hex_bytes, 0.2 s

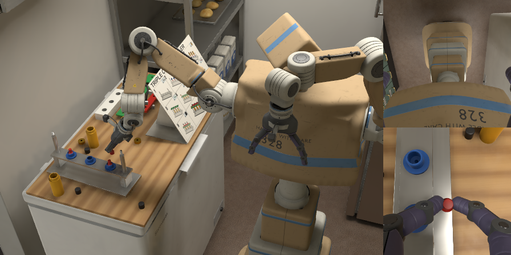R -363 1246 1451, -48 84 26, 47 -1 88, 6, tips 0 -11 145, 0 12 146. L 189 955 1054, 0 100 0, -93 0 36, 126, tips 0 75 146, 0 -74 147. Base. Camera 1390, -3 63 78, 100 5 0

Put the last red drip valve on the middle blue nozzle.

9426FC85397280E5BFFFF800800800800800800800800800800800800000800800800800800800800800800
